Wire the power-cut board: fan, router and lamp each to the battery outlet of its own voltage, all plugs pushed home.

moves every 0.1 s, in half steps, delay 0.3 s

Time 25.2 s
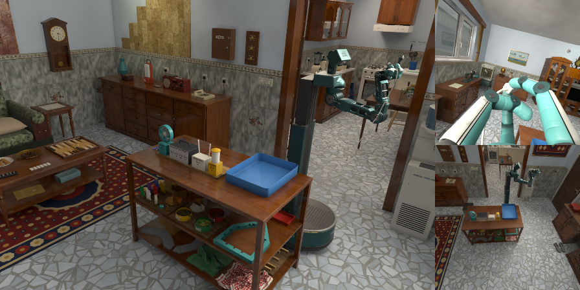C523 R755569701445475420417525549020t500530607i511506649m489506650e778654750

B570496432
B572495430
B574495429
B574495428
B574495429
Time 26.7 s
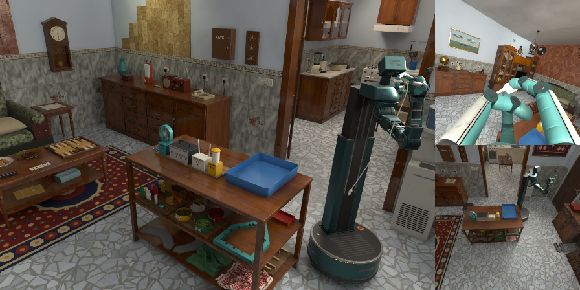C523 R717570618407475473467525591020t500530607i511506649m489506650e764654640

B519499482
R503498506 B511499489
hold
B501499497
B501499496
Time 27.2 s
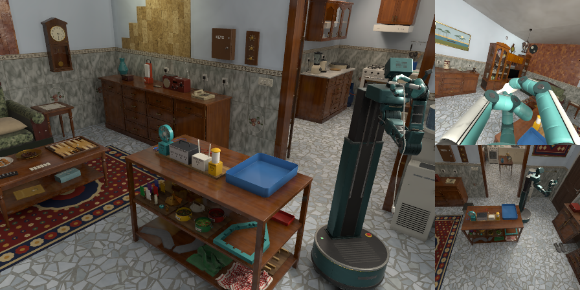C523 R708570609405475482475525594020t500530607i511506649m489506650e757654628

B503499495
B504499495
B505499495
B506499494
B507499494
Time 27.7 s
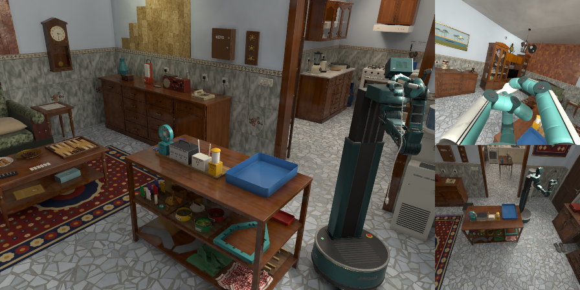C523 R707570609405475482476525594020t500530607i511506649m489506650e756654627

B508499494
B508499493
B509499492
B509499492
B510499492
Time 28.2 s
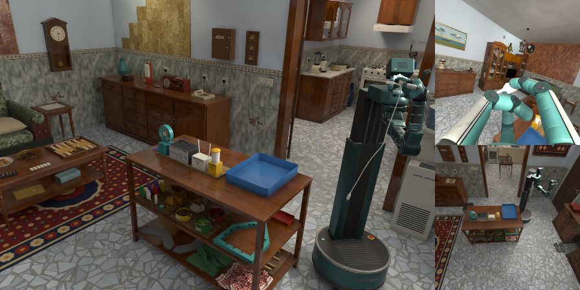C523 R704570607404475485479525594020t500530607i511506649m489506650e754654623

B511499491
B511499490
B511499491
B511499491
B511499491
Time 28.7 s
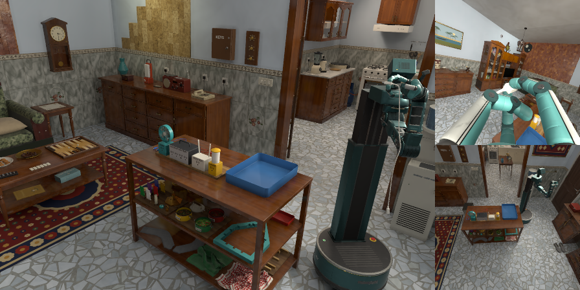C523 R700570604404475489482525595020t500530607i511506649m489506650e750654618

B511499491
B510499491
B510499491
B510499492
B510499492
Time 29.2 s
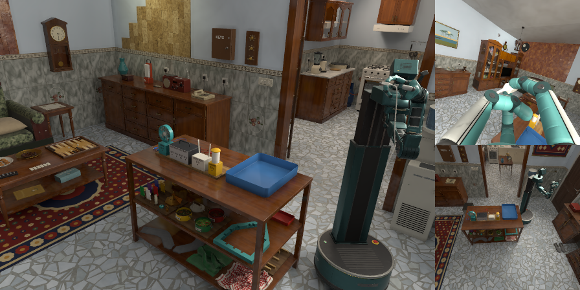C523 R695570601403475493486525596020t500530607i511506649m489506650e747654614

B509499494
B508499494
B507499494
B506499494
B505499495
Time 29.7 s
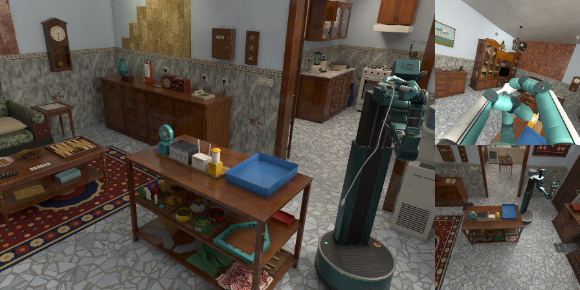C523 R692570598403475496489525596020t500530607i511506649m489506650e743654609

B504499496
B503499496
B503499496
hold
hold
